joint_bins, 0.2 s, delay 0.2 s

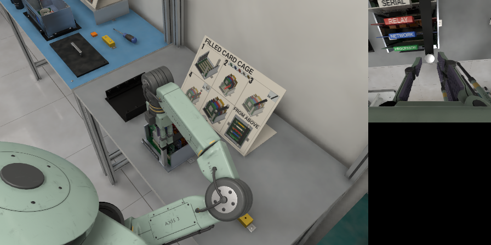R joints 60 117 -63 113 -55 100 91, 594 47 179, 1 1 -100, -47 -88 -1, 36. Torso joints 593. Base. Camera 75 -324 989, 57 32 -76, 48 -88 0

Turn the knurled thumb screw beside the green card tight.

143 127 150 146 121 120 136 188 128 128 128 128
